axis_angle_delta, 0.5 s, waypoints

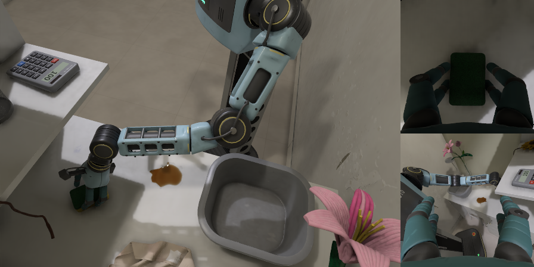R 346 -116 439, 3 92 -39, 92 -17 -34, 112, tips 19 -66 131, 19 66 131, -19 66 131, -19 -66 131. L 638 222 32, 48 2 -88, 4 -100 0, 63, tips 19 42 132, 19 -37 133, -19 -38 133, -19 39 133. Camera 521 614 749, -32 -49 -81, -88 48 6

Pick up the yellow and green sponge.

right position: 0.0 0.0 0.0
left position: 0.0 0.0 -0.1; gripper: 8.8; thumb: 0.0 1.0 -0.1; index: 0.0 -1.5 -0.2; middle: 0.0 -1.5 -0.2; ring: 0.0 1.5 -0.2
